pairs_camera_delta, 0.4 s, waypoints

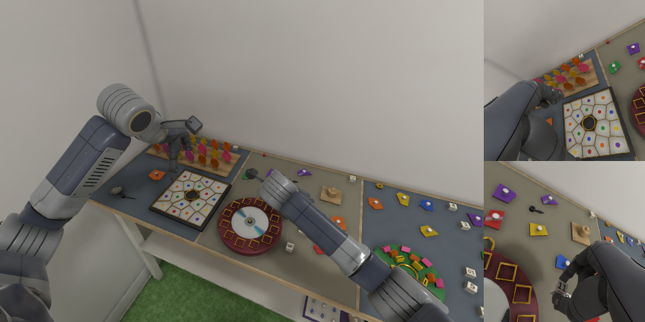R 148 159 702, 1 76 65, 71 -47 53, 6, tips 15 32 123, 16 62 125, 7 45 62, -10 43 56, -22 41 51. L -158 -1 598, 1 75 66, -14 65 -74, 96, tips 15 12 123, 21 -106 124, 4 -106 125, -13 -107 122, -28 -104 102. Base. Camera 1442, -1 -75 -66

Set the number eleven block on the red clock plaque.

R: position x=-97 y=-38 z=+46 rotation rx=+0.2 ry=-12.3 rz=-10.5 grip=-6 thumb thumb_x=+1 thumb_y=+13 thumb_z=-4 index index_x=+1 index_y=-12 index_z=-4 middle middle_x=+0 middle_y=+0 middle_z=+0 ring ring_x=+0 ring_y=+0 ring_z=+0 little little_x=+1 little_y=-1 little_z=+1 | L: position x=+0 y=+0 z=+0 rotation rx=-0.1 ry=+0.0 rz=+0.0 | base forward=+0 left=+0 turn_left=+0.0
